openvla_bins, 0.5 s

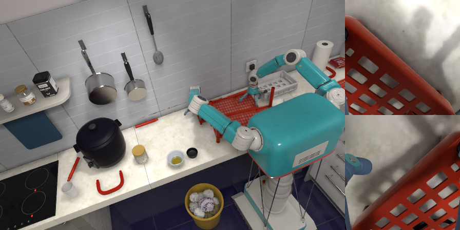R 595 -116 1762, 17 70 70, -97 23 0, 126, tips 0 -50 121, 78 0 121, 0 97 107, -78 0 121. L 191 -17 1764, 17 69 70, -97 23 0, 126, tips 0 98 105, 78 0 120, 0 -98 106, -78 0 121. Base. Camera 1297, -17 -70 -70

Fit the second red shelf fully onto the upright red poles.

129 131 131 128 128 128 255 128 129 128 128 128 128 128 129 127 129 128 129 128 131 131 128 128 128 255 128 128 128 128 128 128 128 128 128 128 128 128 128 128 128
